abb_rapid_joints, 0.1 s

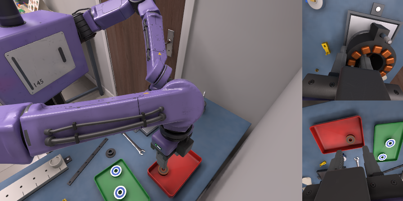R joints 104 15 74 62 75 103 -146, 610 -79 145, -1 1 -100, -38 -93 0, 44. L joints 119 27 47 102 -49 -69 -34, 495 121 52, 1 0 -100, -93 37 -1, 28. Torso joints 716. Base. Camera 646 -289 544, -29 67 -68, 91 41 1
T_ROB_R: MoveAbsJ [103.6,15.1,74.2,62.0,75.3,103.4,-145.9], vmax, fine, tool0;
T_ROB_R: g_MoveTo 43.7;
T_ROB_L: MoveAbsJ [118.9,26.5,47.1,101.5,-48.6,-68.9,-33.8], vmax, fine, tool0;
T_ROB_L: g_MoveTo 27.9;
Set_torso [716.4];
Set_base [0.0,0.0,0.0];

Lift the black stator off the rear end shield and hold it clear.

T_ROB_R: MoveAbsJ [103.7,15.5,74.3,62.8,75.2,103.3,-145.4], vmax, fine, tool0;
T_ROB_L: MoveAbsJ [125.3,27.7,49.0,102.1,-40.4,-76.1,-34.0], vmax, fine, tool0;
T_ROB_L: g_MoveTo 0.0;
